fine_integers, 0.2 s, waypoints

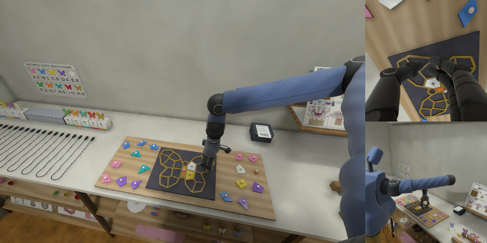R 611 -322 73, 1 0 -100, -68 74 -1, 12, tips 0 -18 176, 15 17 178, -15 16 178. Head -17 38. Camera 139 -33 783, 75 -23 -62, -29 -96 0
61076,-32170,7275,-11408,29218,-65,1229,0,-1805,17613,1517,1723,17786,-1517,1624,17787,-2976,6683

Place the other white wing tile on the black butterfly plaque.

58414,-40813,7275,-15414,27342,-56,1132,0,-1721,17625,1517,1710,17791,-1517,1661,17800,-2849,6684
